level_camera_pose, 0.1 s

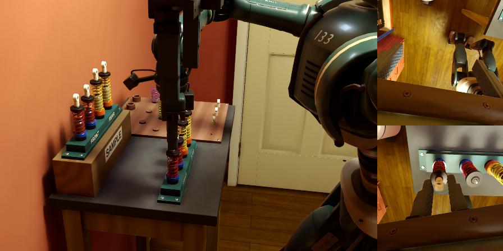R -30 424 813, 1 100 1, -10 -1 99, 23. L -7 159 479, 0 100 0, 19 0 98, 110. Base. Camera 547, 1 43 90, 100 -1 0
R492606453501600501490499599023 L498540370500600500519500598110 B500500500

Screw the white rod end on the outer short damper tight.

R492606453500600500447500584023
